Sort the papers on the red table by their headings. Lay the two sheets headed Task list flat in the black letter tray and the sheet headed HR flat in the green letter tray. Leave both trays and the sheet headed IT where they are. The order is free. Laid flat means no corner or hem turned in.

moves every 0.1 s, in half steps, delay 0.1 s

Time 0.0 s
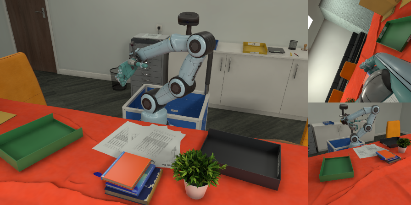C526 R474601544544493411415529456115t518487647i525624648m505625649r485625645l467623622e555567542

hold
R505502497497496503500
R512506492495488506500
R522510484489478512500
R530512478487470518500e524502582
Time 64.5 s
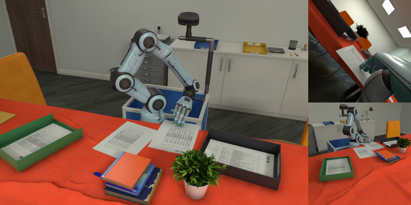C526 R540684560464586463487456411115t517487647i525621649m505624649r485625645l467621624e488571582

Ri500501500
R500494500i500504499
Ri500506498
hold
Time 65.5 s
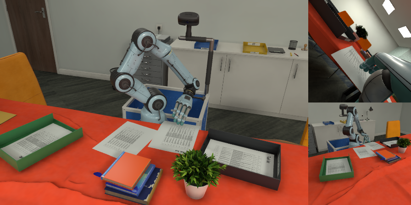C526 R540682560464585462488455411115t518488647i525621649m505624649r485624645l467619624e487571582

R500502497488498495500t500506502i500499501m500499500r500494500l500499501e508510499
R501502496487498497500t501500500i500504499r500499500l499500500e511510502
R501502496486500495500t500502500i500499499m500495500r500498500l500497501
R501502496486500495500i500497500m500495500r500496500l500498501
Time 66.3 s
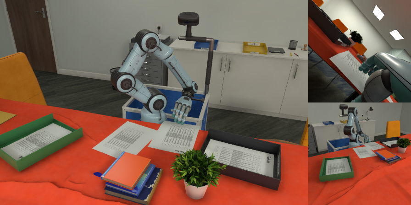C526 R541683558469581450487444418099t518498649i525614650m505616649r485614645l468612628e491573583

R503502497484500497500t500489498i500497499m500495500r500495500l499499501
R503502497484500497500t500490499i500496500m500495500r500495500l500497501
R503502497486500495500i500494500m500495500r500495500l500497501
R501502496486500495500i500494500m500495500r500496500l500497501
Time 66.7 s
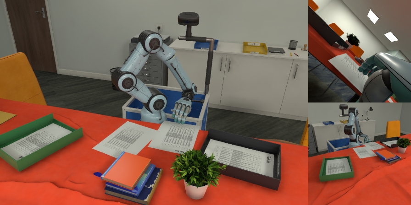C526 R541683557470577443486437423103t518489647i525610649m505609649r485607645l467609629e495574585

R501502496486500495500i500495500m500495500r500496500l500496501
R501502496486500495500i500494500m500495500r500496500l500496501
R501502496486500498500i500494500m500495500r500495500l500495500
R501504496486500498500i500495500m500495500r500495500l500496500
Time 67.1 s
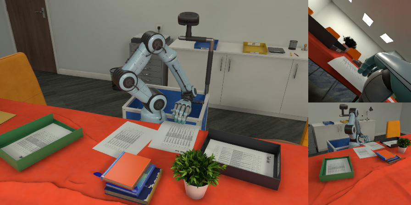C526 R541683556472572436484431429095t518489647i525601649m505602649r485601645l467603630e500575587

R503502497486500498500i500495500m500495500r500495500l500496500
R503502497486500495500i500495500m500495500r500496500l500497500
R502502494486500495500t500505501i500499500m499500500r500496500l500496500
R502502494486500495500t500507501i500499500m499500500r500496500l500496500e537504519
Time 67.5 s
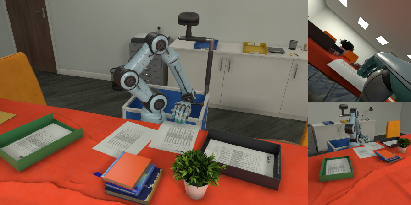C526 R542683555473567431483426435088t518490648i525595649m505597649r485595645l468598630e504577589

R502502494486502498500t500504500i500497500m500497500r500498500l500499500e544500523
R501502496486502498500t500504500i500495500m500495500r500496500l500497500e548500524
R501502496487502497500t500506500i500495500m500494500r500495500l500496500e542500521
R501500498490500499500t500509500i500495500m500495500r500495500l500496500
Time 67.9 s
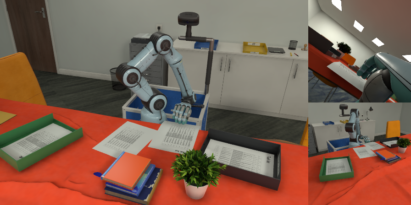C526 R542683554473562426481422441078t518497648i525592649m505594649r485592645l467594630e510577592

Rt500510500i500495500m500495500r500495500l500496500
R500496500496500502500t500510500i500496500m500495500r500495500l500496500
R500496500t500510500i500496500m500495500r500495500l500496500
R500496500497500500500t500511500i500496500m500495500r500495500l500496500
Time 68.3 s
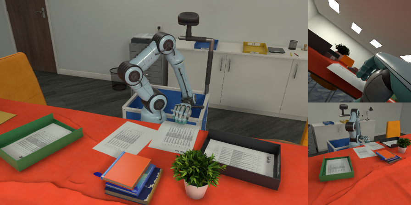C526 R542683554473559424481419444057t518511648i525585649m505586649r485584645l467588630e514577594

R500496500497500500500t500511500i500496500m500495500r500495500l500495500
R500494500497500500500t500511500i500496500m500495500r500496500l500495500
R500490500t500511500i500496500m500495500r500496500l500495500
R498486499t500511499i500496500m500495500r500496500l500495500
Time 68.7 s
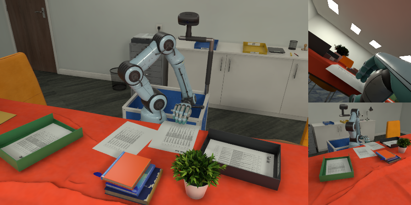C526 R542682554473558423481419445040t518523648i524581649m505580649r485579645l467583630e514578594

R498484499t500511499i501496500m500495500r500495500l500495500
R500482497t500511500i501496500m500495500r500496500l500495500
R500482497t500509500i500496500m500495500r500495500l500495500
R500482497t500503500i500496500m500495500r500496500l500495500
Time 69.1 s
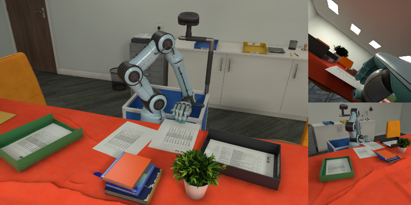C526 R542679554473558423481418445018t518538648i525575649m505573649r485573645l467576630e512576593

R498482499t500504500i500496500m500495500r500495500l500495500e498486499
R500482497t500504500i500495500m500495500r500496500l500495500
R500482497i500495500m500495500r500496500l500495500
R498484496t500504500i500495500m500495500r500495500l500494500
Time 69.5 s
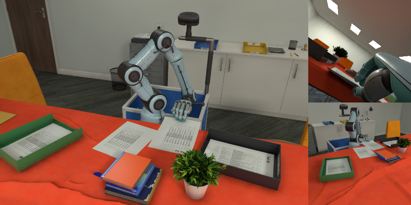C526 R542676553473558423481419445008t518543648i525569649m505567649r485567645l467569630e511573592

R498486499t500504500i500495500m500495500r500495500l500494500
Rt500504500i500495500m500494500r500495500l500494500
Rt499505500i500495500m500494500r500495500l501494500
R500498500t499505500i500494500m500495500r500495500
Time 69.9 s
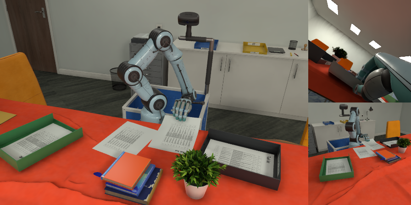C526 R542674553473558423481418445000t518546648i525564650m505561650r485561645l467562630e509572591

Rt500507499i500494499m500496499
Rt500506498i499496498
Rt500509497i499495498m501496498
R500496500
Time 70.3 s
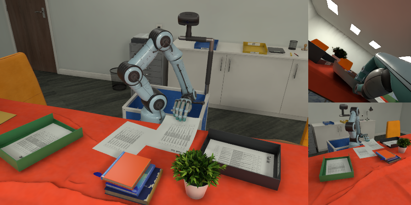C526 R542674553473558423481418445000t518545649i525563650m504560651r485557645l468559630e509572591

R498488499e498488499
R498464496504500498500m500496498e480466490
R496422489510500498500e433444468
R495386485515500495500e383438445
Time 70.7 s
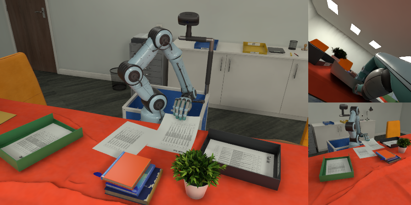C526 R542671553474559424481419444000t518545649i525563650m505560650r485557645l468559630e509570591

R493366481518500495500e348446433
R493358481518500492500e337462434
R492356479518500492500e342478441
R492354479517500493500e351490452
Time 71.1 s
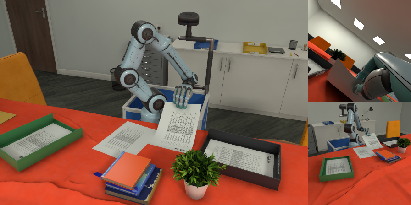C526 R541647550476569432478428435000t518545649i525563650m504559650r485557645l468559630e480560579

R490354478518500495500e364500463
R492352479518500495500
R492352479518500492500
R492362479517500493500
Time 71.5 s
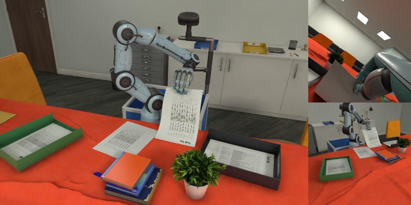C526 R540627547479576439476436428000t518545649i525563650m504559650r485557645l468559630e463560574

R492382482514500493500
R495414488508500497500
R498448493504500498500
hold
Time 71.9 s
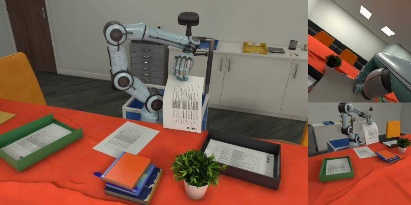C526 R539609545481582446473443423000t518545649i525563650m504559650r485557645l468559630e451561574

hold
R500498500
hold
hold
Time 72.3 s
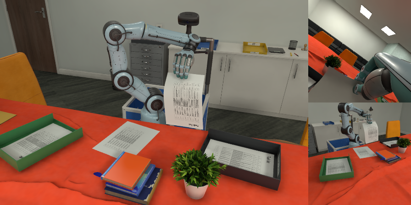C526 R539607544481582446473443422000t518545649i525563650m504559650r485557645l468559630e450561574

hold
hold
hold
hold
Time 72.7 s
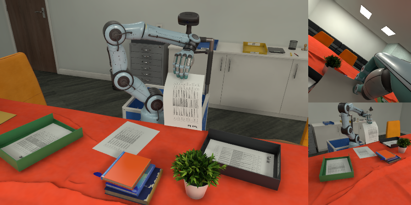C526 R539607544481582446473443422000t518545649i525563650m504559650r485557645l468559630e450561574

hold
hold
hold
hold
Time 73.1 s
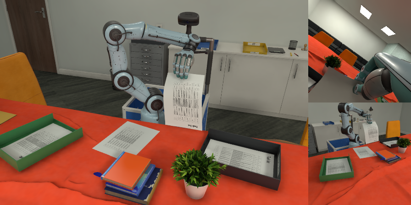C526 R539607544481582446473443422000t518545649i525563650m504559650r485557645l468559630e450561574

hold
hold
R500496500
R505476494497498500500
R512452486496494502500
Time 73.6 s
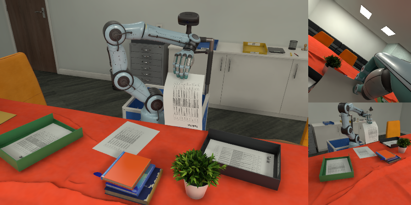C526 R539606544481582446474442423000t518545649i525563650m504559650r485557645l468559630e450561574

R528426471493484502500
R542412455490474502500
R558420437489464501500
R569440422487458502500
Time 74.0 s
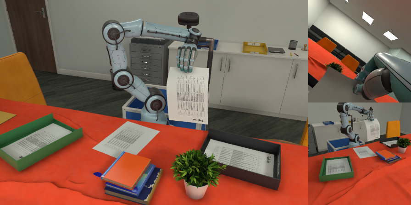C526 R546594538487580441484439422000t518545649i525563650m504559650r485557645l468559630e447560578

R575462414487454499500
R578478411487450499500
R579490410489448498500
R578496409491448498500
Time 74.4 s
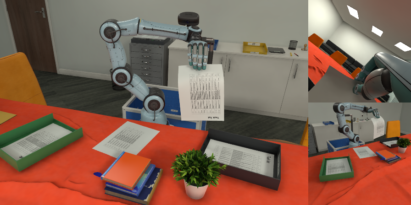C526 R557589525500577436501436423000t518545649i525563650m504559650r485557645l468559630e444560588

R575498412494450498500
R574500413495452496500
R574500413497452497500
R576500410497452497500
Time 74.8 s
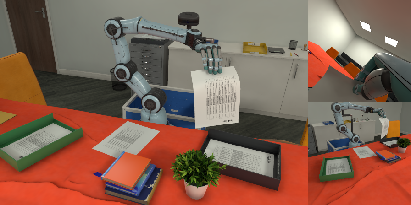C526 R572589508520575437524434429000t518545649i525563650m504559650r485557645l468559630e452559611

R579500407498450496500
R579500404500450497500
R580502403501448498500
R579502401503448500500
